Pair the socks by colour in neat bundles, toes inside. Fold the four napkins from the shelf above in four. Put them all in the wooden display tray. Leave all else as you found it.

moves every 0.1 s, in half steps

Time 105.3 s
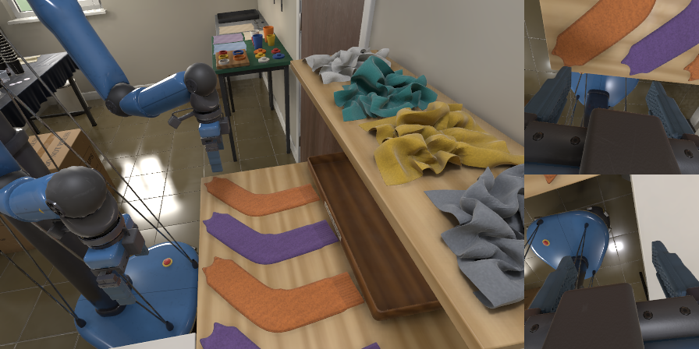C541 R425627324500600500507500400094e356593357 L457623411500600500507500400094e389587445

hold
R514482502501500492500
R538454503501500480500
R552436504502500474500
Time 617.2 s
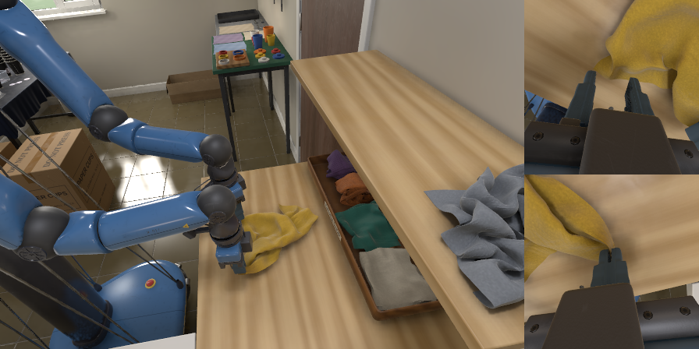C541 R472658344507600500500500400002e389598331 L467655386506600503550500413038e390590414

L502532498500504500500
L500538498500504500500
L500538498500504500500
L500530498
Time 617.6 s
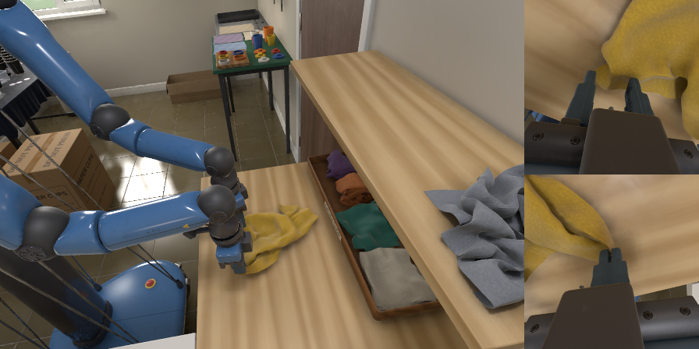C541 R472658344507600500500500400002e389598331 L467663386506600503547500412038e391588414

L500522498
L500520500
L500520500500500500492
L500512498
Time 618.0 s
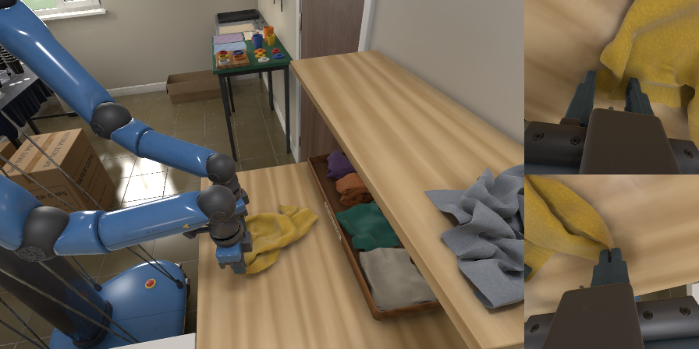C541 R472658344507600500500500400002e389598331 L468668386506600503547500412037e393587413

L501504496500500500490
L501502496500500500490
L503502496500500500490
L503502494500500500493
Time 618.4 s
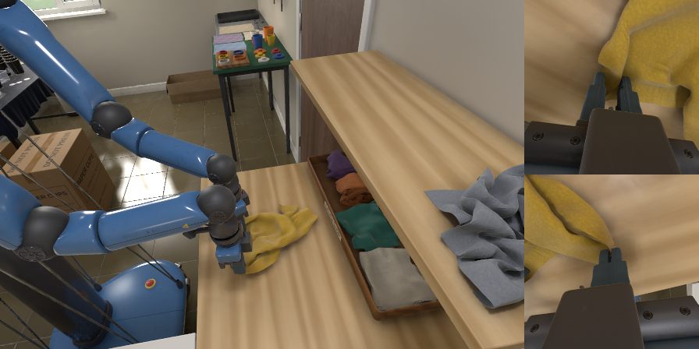C541 R472658344507600500500500400002e389598331 L468668385506600503547500412014e394587412

hold
L500502498
L500502498500500500493
L500502498500500500493
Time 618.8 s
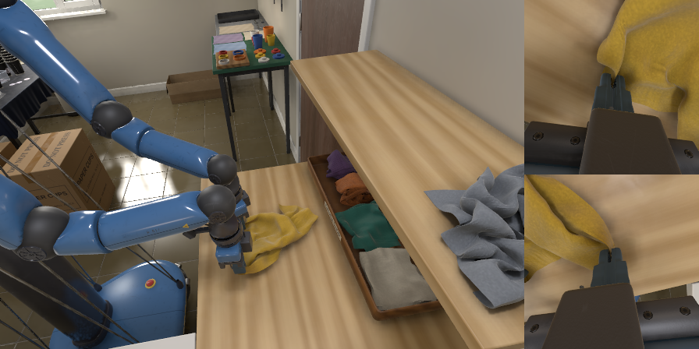C541 R472658344507600500500500400002e389598331 L468668384506600503547500412004e394586412

L500502498500500500495
hold
hold
hold
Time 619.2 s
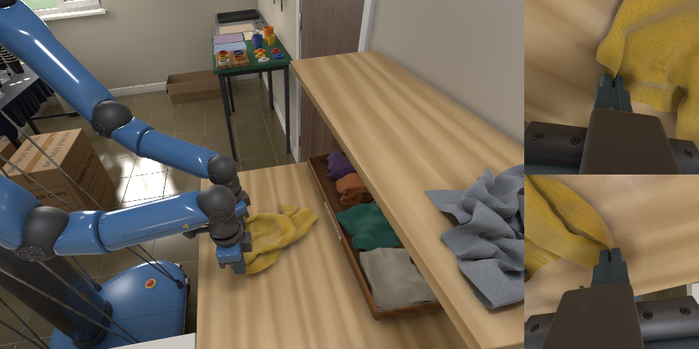C541 R472658344507600500500500400002e389598331 L468668384506600503547500412002e395586412

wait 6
R500496500 L500498500
R500484500e500484500 L500488500e498486500
R500470500e500466500 L500470500e498468500
R500456500e500458500 L498456500e498460500
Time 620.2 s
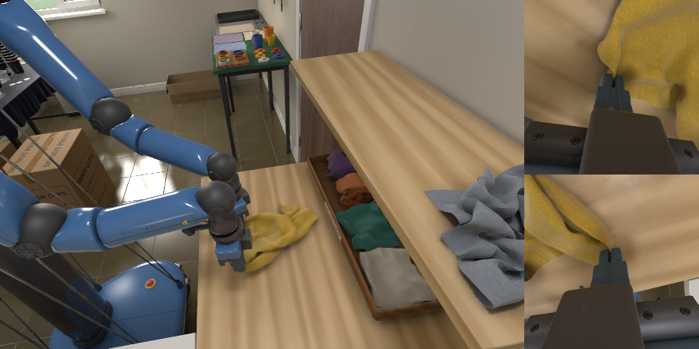C541 R472655344507600500500500400002e389595331 L468666384506600503547500412002e394583412

R498448500e500458500 L498446502e496462501
R498448500e500458500 L498448500e496462501
R500458500e500460500 L500458500e500460500
R500464500e500462500 L500464500e500460500
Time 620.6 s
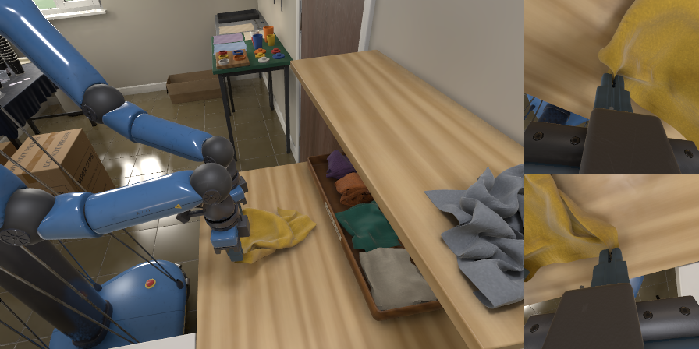C541 R472644344507600500500500400002e389586331 L468653384506600503547500412002e394574412

R500462500e500460500 L500462500e500462500
R500460500e500460500 L500460500e500460500
R500462500e500460500 L500462500e500460500
R498470500e500460500 L500470500e502458498
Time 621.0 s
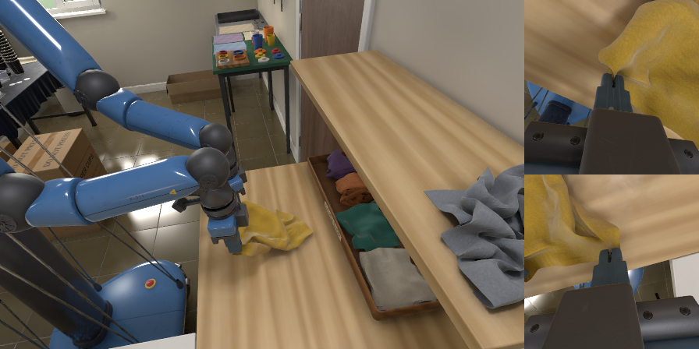C541 R472636344507600500500500400002e389577331 L468646384506600503547500412002e394565412

R498484500e500472500 L500484500e504468499
R500496500 Le502488498
L500500500
hold
